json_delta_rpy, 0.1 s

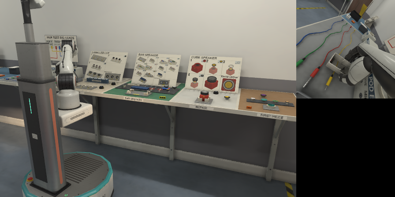R 546 582 29, 0 0 -100, -12 99 0, 51, tips 22 30 176, 30 102 178, 6 103 177, -18 102 173, -39 101 155. Base. Camera -1076 -1236 493, 85 45 -29, 47 -88 0

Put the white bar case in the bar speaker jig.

{"arm": {"position": {"x": -0.3, "y": 0.2, "z": 1.3}, "grip": 0.27, "little": {"little_x": 0.0, "little_y": 1.0, "little_z": 0.0}}}
